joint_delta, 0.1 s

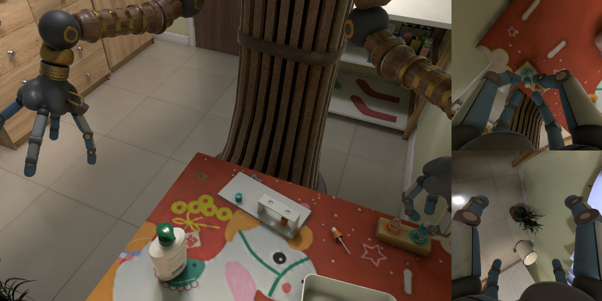R joints 2 4 3 99 0 -73 45, 707 -299 200, 50 -5 -87, 54 -76 35, 195, tips 0 -110 179, 110 0 179, 0 109 179, -110 0 179. L joints 15 -5 31 100 3 -96 144, 370 556 104, 0 0 -100, 99 16 0, 40, tips 0 30 179, 30 0 179, 0 -29 178, -30 0 179. Torso joints 597. Base. Camera 1004 375 762, -63 -36 -69, -50 87 0

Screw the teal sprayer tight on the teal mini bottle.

Ri501500501m500500500r499500501 L500500499492500508501499t500500500i498500499m500500500r501500500 B500500500
